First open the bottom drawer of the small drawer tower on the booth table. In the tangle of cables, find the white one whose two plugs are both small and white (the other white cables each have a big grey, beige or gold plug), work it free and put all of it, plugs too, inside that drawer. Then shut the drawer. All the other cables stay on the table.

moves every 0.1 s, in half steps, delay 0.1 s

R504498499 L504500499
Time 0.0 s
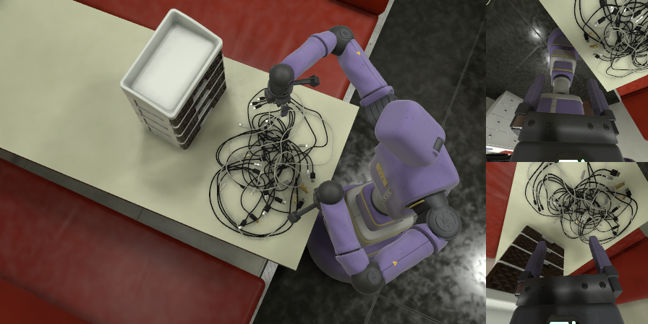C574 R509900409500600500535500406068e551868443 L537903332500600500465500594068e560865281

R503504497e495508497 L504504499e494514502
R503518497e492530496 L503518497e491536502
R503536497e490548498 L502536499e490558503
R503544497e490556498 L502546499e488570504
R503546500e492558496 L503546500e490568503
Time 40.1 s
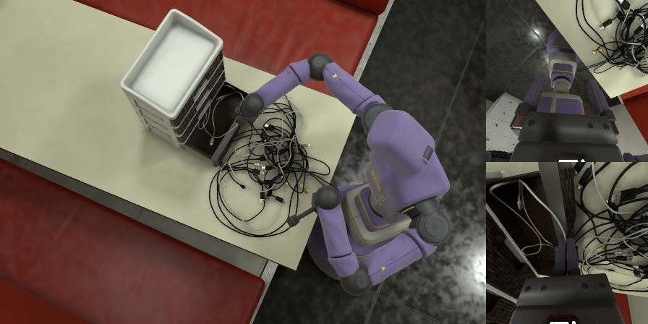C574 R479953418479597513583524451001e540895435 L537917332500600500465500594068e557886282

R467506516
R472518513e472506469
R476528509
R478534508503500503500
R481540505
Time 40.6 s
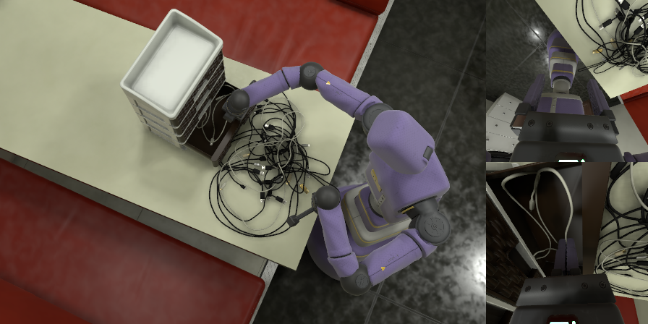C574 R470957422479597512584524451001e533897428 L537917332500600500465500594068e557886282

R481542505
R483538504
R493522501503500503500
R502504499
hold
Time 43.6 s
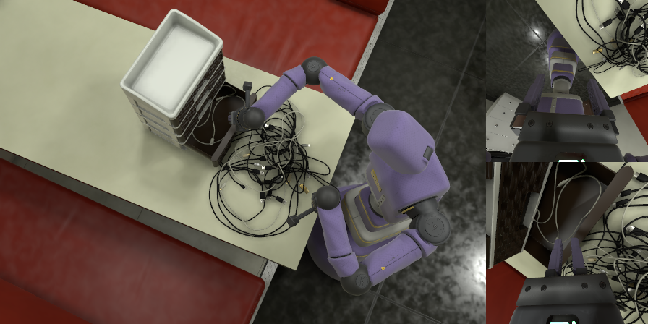C574 R474943414464587534593531519014e536893432 L537917332500600500465500594068e557886282

R531508475529456497500e500502500
R532514476529458497500
R531520478529458497500
R526528479527458499500
R522536482527458499500
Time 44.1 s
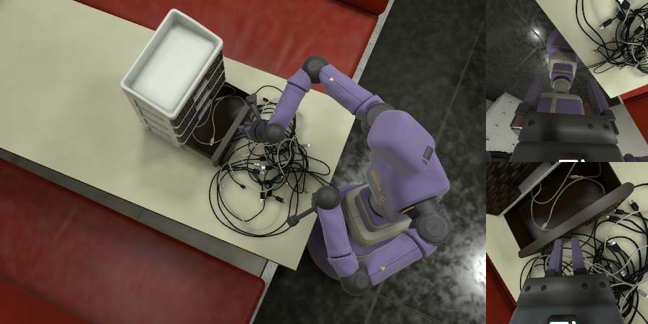C574 R482946407450577539576518562014e537894433 L537917332500600500465500594068e557886282

R511548488529456497500
R503552495524462498500
R503530497513480500500
R503506497503494500500
hold
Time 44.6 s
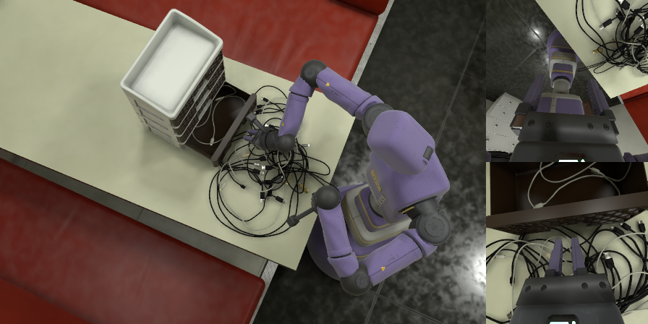C574 R484957405438569536551501586014e536898431 L537917332500600500465500594068e557886282

R503498500500500500500
R500504503503500503500
R486526508507500512500
R476542514512500521500
R474542516513500523500
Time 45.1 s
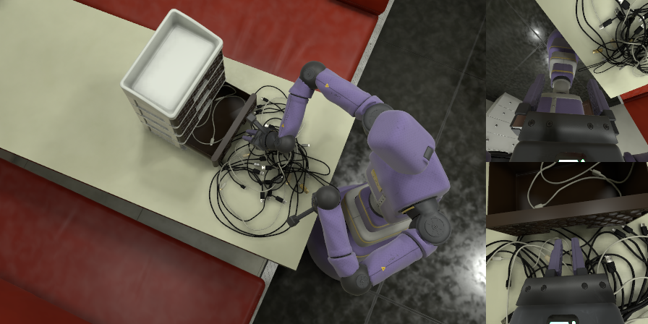C574 R483960405435566538551500586014e535900430 L537917332500600500465500594068e557886282

R476532514511500520500
R476520514508500517500
R479508515506500511500e489512480
R488494510504500505500e491498489
R489486506
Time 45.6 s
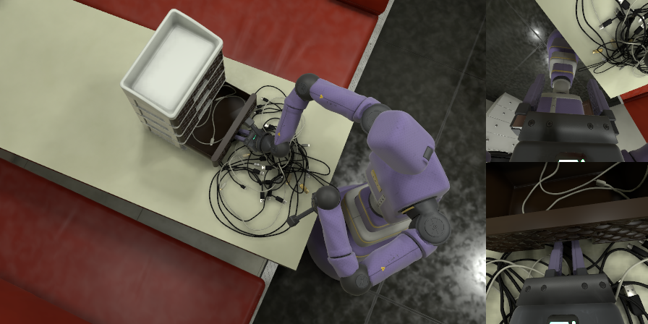C574 R475969410426551544551500586014e532906424 L537917332500600500465500594068e557886282

R474488516
R459492525
R454494526
R454492526
R456492528
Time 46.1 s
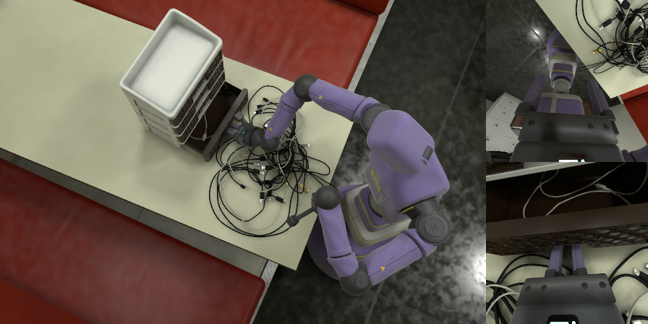C574 R466968415426551544551500586014e531905423 L537917332500600500465500594068e557886282

R456492528
R459492525
R465494520
R476494514
R483494511
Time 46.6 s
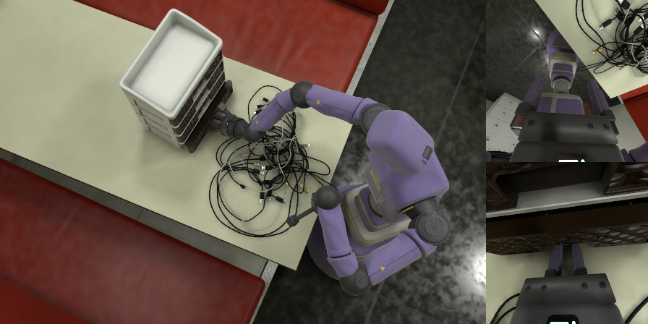C574 R453968423426551544551500586014e529907418 L537917332500600500465500594068e557886282

R486496511
R489498509
R495502504
R500504500
R504502499
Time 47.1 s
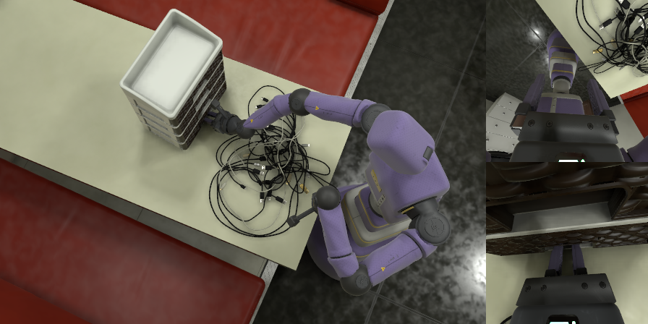C574 R448969426425550544551500586014e528910414 L537917332500600500465500594068e557886282

hold
hold
R524488488499500498500
R542478479496500495513
R550462475492500486500
